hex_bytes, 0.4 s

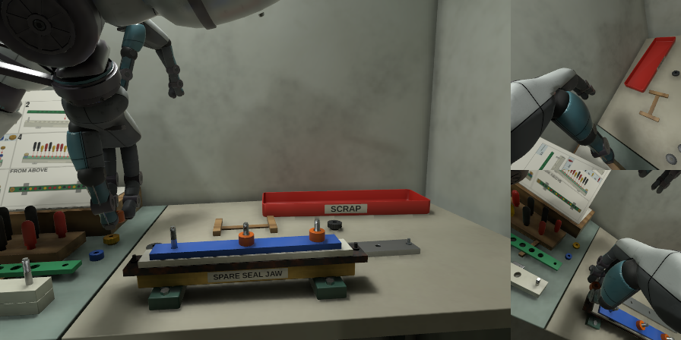R -198 119 400, 1 100 0, -5 0 100, 13, tips 21 39 153, 35 71 155, 9 73 153. L -218 -70 660, 0 100 0, -53 0 -85, 119, tips 21 13 152, 30 -130 154, 6 -130 154. Base. Camera 242, -1 17 98, 100 3 0

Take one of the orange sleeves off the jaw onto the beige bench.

828809B39800800800FEC8007E9800800800800800800800800800800800800800000800800800800800800800800800800800800
